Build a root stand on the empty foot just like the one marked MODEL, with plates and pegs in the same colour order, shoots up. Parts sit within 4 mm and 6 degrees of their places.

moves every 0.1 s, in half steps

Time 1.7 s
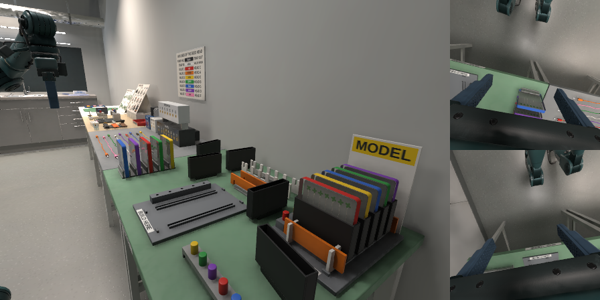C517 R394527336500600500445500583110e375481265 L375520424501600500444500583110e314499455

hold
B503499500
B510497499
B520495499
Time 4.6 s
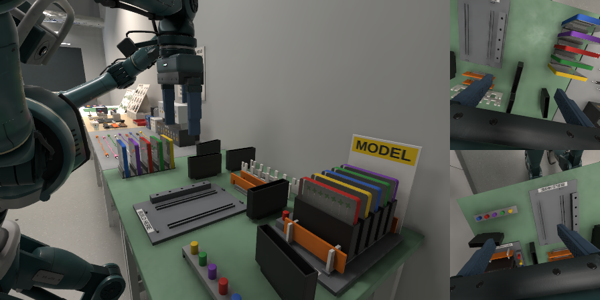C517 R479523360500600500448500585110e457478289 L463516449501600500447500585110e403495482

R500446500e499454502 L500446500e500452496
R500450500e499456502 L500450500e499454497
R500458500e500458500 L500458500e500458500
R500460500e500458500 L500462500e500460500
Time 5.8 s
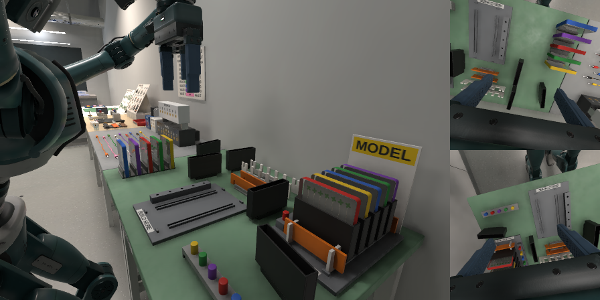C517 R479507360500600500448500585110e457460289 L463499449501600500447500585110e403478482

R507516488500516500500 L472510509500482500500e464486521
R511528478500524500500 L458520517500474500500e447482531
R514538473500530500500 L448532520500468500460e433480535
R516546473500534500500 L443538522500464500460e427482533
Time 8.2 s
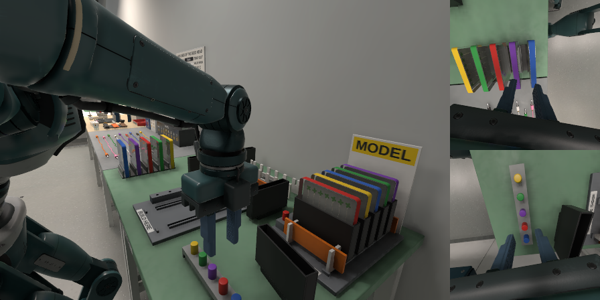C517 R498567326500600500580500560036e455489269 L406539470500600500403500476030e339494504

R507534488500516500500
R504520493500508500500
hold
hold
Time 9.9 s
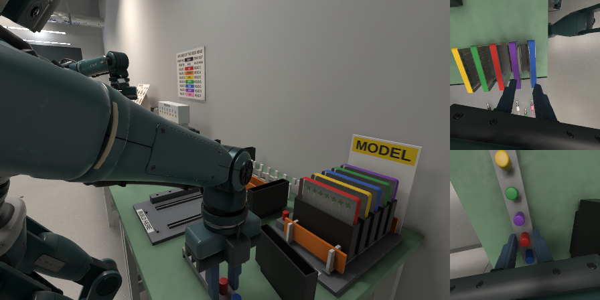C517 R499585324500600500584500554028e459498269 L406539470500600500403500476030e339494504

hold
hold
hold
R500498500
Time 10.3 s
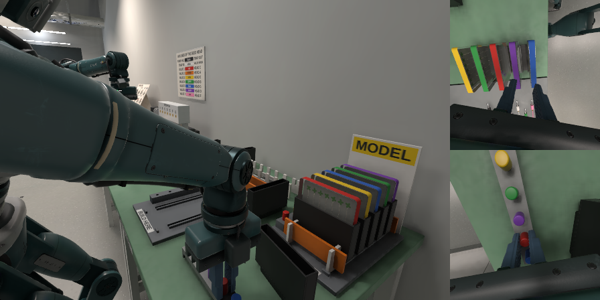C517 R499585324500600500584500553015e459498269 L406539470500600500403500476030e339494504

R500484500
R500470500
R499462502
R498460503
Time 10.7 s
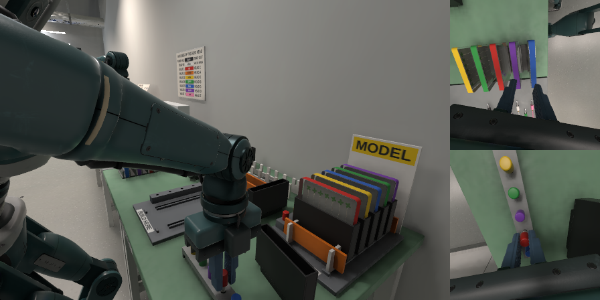C517 R499580324500600500585500553015e458494269 L406539470500600500403500476030e339494504

R491460515
R481462533
R466474557
R455488576
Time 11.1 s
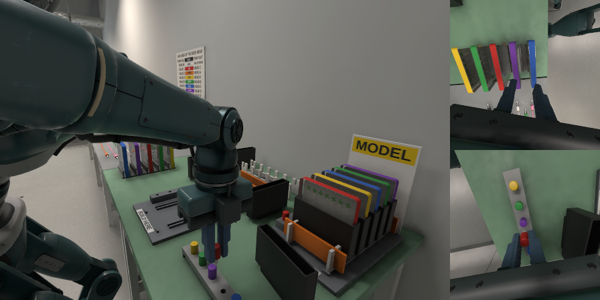C517 R495572331500600500584500553015e459496269 L406539470500600500403500476030e340494504

R452500576e532656512
R455506571e532670533
R456506574500502500500e537648559
R451504582e546606576
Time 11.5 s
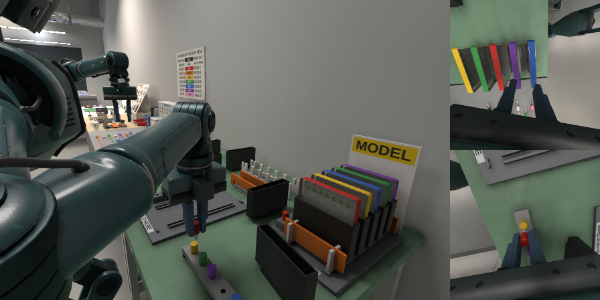C517 R485572348500600500585500553015e466529276 L406539470500600501403500476030e340494504

R450504589e554564586
R450506589e554540586
R448506588e552526589
R448506588e549514594
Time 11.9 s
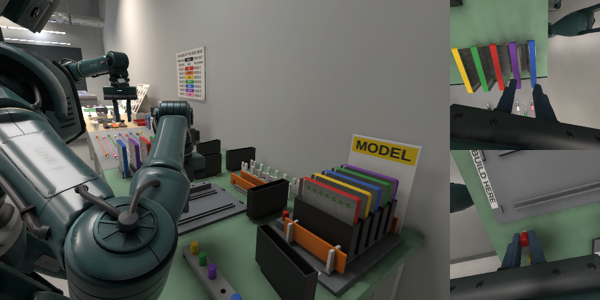C517 R474573367501600500585500553015e478540295 L406539470500600501403500476030e340494504

R448504588e547502598
R448504588e543490600
R448504588e538480604
R448504588e533472606
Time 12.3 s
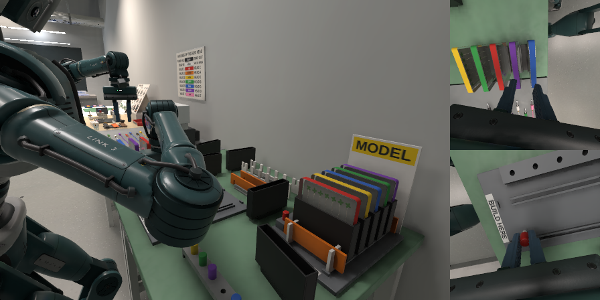C517 R462575386501600499585500553015e488538318 L406539470500600501403500476030e340494504

R450506584e525464603
R452508581e515462600
R460510567e503482581
R471512548
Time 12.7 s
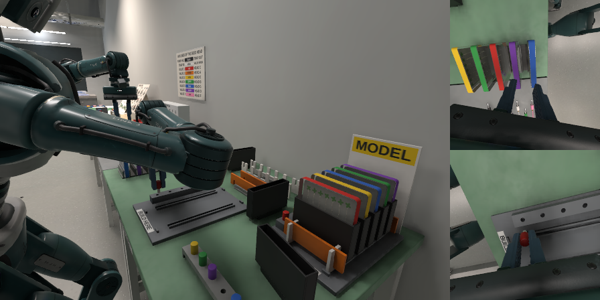C517 R452576403501600499585500553015e491532340 L406539470500600501403500476030e340494504

R484510527
hold
hold
hold
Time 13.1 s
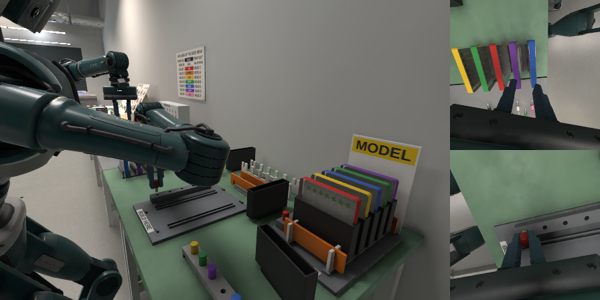C517 R450578406501600500585500553015e490533344 L406539470500600500403500476030e340494504

R500500500
hold
R502502497
R504504493
R503506495
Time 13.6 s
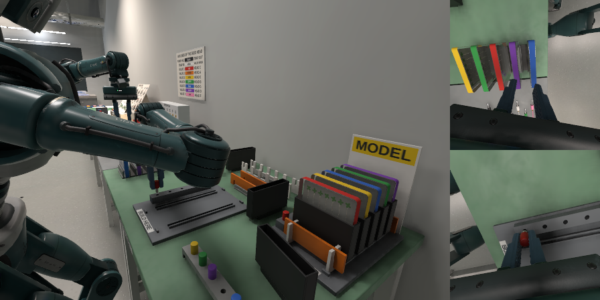C517 R451578406500600500585500553015e490533343 L406539470500600500403500476030e340494504

R501506498
R500506500
R500506500
R500508500
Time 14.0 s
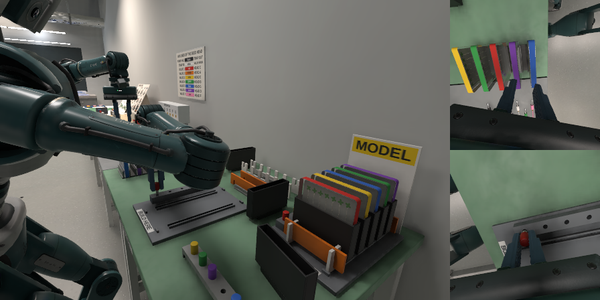C517 R451579406500600500585500553015e490534342 L406539470500600500403500476030e339494504

R500510500
hold
hold
R500502500
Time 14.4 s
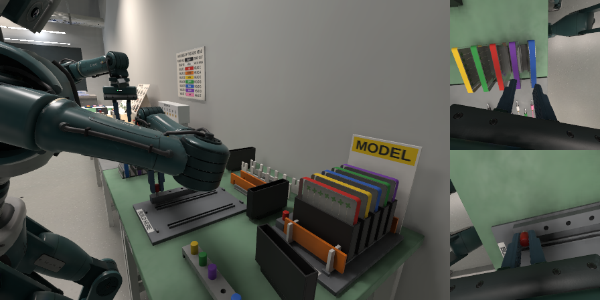C517 R451581406500600500585500553015e490534342 L406539470500600500403500476030e339494504

R500512500
R500522500500500500514
R502516501
hold
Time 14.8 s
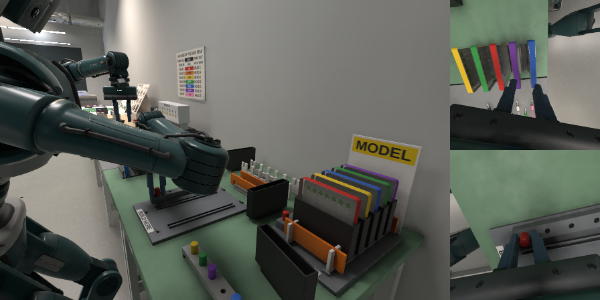C517 R451584406500600500585500553027e489536342 L406539470500600500403500476030e340494504

hold
R500498500
R500484500
R498466499
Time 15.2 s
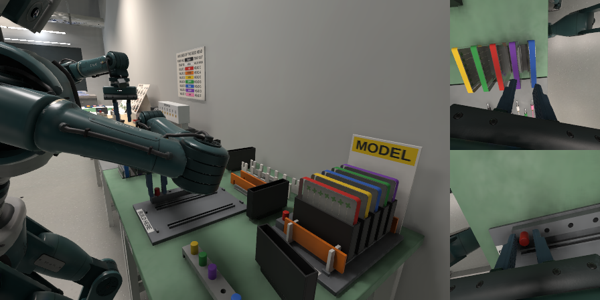C517 R451583406500600500585500553029e490535342 L406539470500600500403500476030e340494504

R498458499
R502458497
R515470474
R531484448
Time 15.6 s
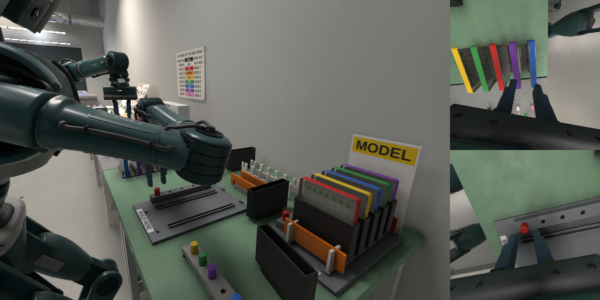C517 R452574403501600500585500553029e491531340 L406539470500600500403500476030e339494504

R544496426
R551500414500500500508
R551502410
R551502410
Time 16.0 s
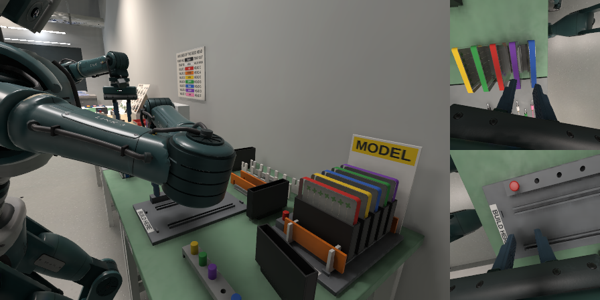C517 R462574386500600500585500553037e490528316 L406539470500600500403500476030e339494504

R551502410
R551502410
R551502410
R550502411
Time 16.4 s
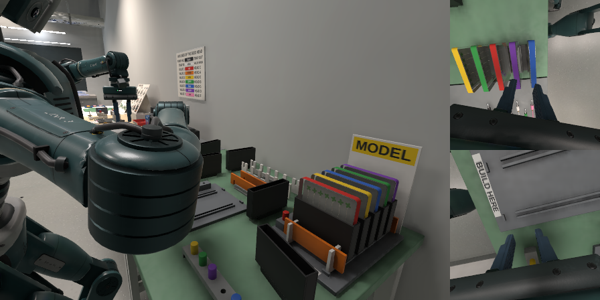C517 R474574366500600500585500553037e481522291 L406539470500600500403500476030e339494504

R549504413
R545506420
R535510437
R525512459
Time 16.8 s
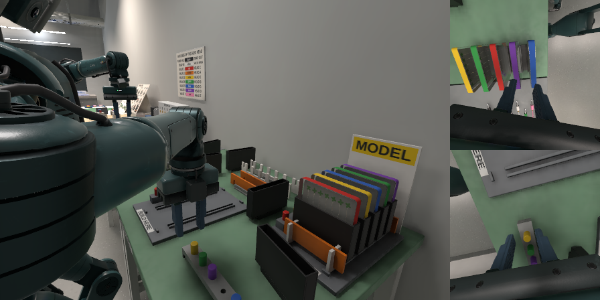C517 R483575349500600501585500553037e469515275 L406539470500600500403500476030e339494504

R512508479
hold
hold
R500500500
R500502500500498500500
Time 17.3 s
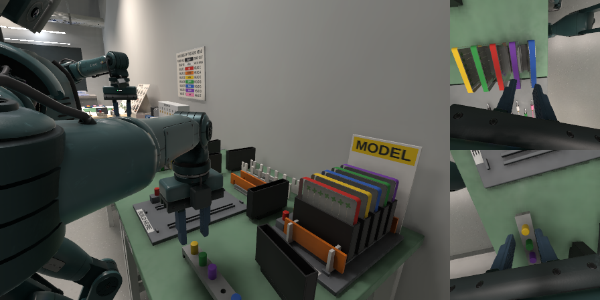C517 R485577346500600500585500553037e467514274 L406539470500600500403500476030e339494504

R502518501
R501532503
R499536502
R500532500500500500492
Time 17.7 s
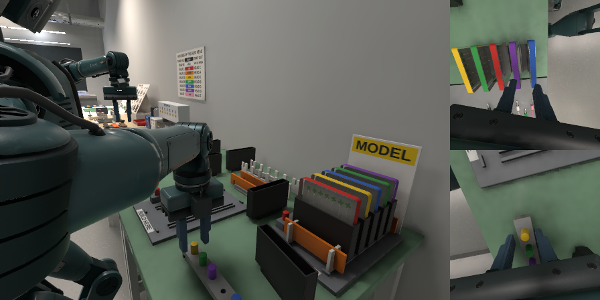C517 R485582347500600500584500554037e468516274 L406539470500600500403500476030e340494504

R500522500
R502512501
hold
hold
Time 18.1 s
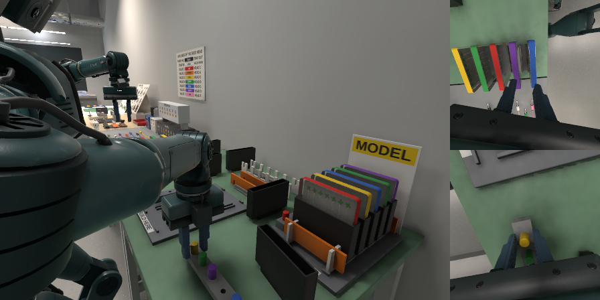C517 R485585347500600500584500554029e468516275 L406539470500600500403500476030e340494504

R500500500500500500472
hold
hold
hold
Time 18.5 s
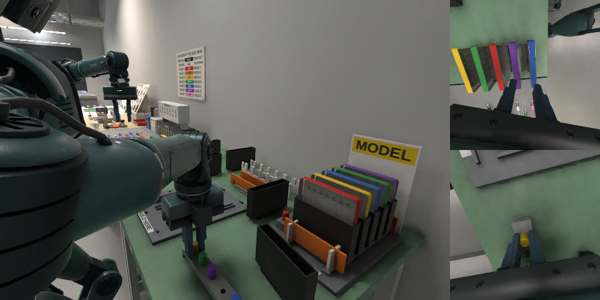C517 R485585347500600500584500554015e468516275 L406539470500600500403500476030e340494504

R498498499
R498484499
R500468500
R500460500
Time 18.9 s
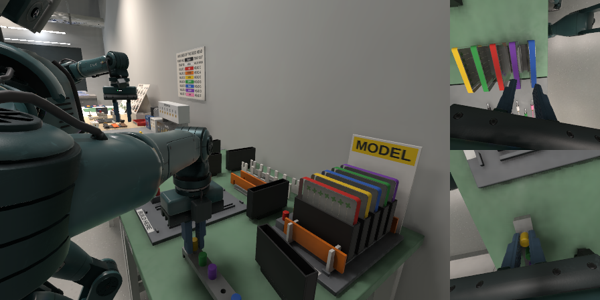C517 R485582347500600500584500554015e468515274 L406539470500600500403500476030e340494504

R499462506
R489474531
R477488558e544520547
R468496581e560528568
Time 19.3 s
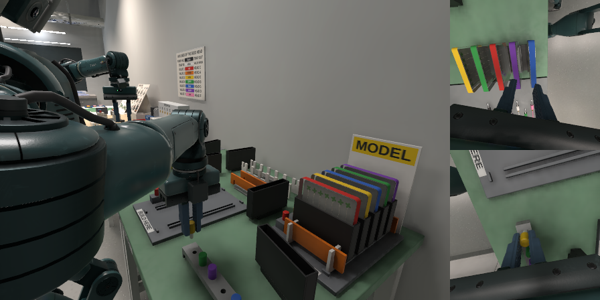C517 R482576353500600500584500554015e472517279 L406539470500600501403500476030e340494504

R464498592e564534587
R461498598e562536600
R460498599e554536609
R461500598e544532610
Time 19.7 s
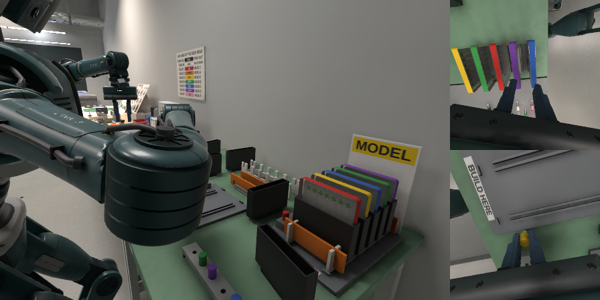C517 R474576374500600499584500554015e486525300 L406539470500600501403500476030e340494504

R461500598e535524614
R461500598
R461500598
R461502593
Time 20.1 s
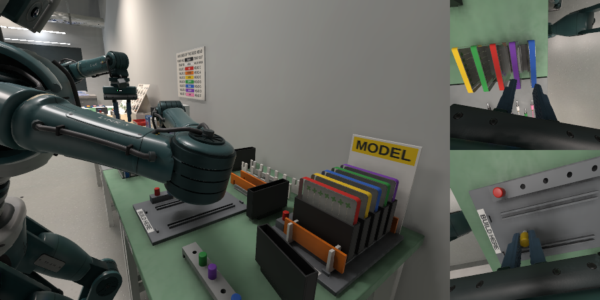C517 R465576395500600499584500554015e492530326 L406539470500600501403500476030e340494504

R465502586
R473506568
R482510545
R489508522
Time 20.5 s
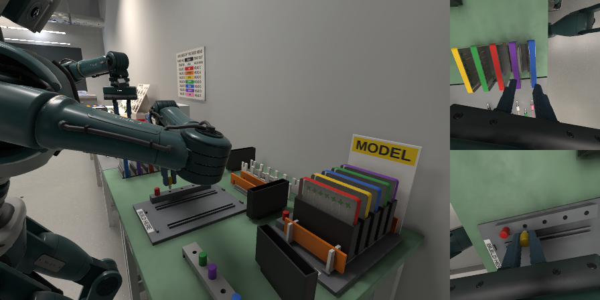C517 R459577410501600499584500554015e491532343 L406539470500600500403500476030e340494504

R497504505
hold
hold
R500506500501500498500
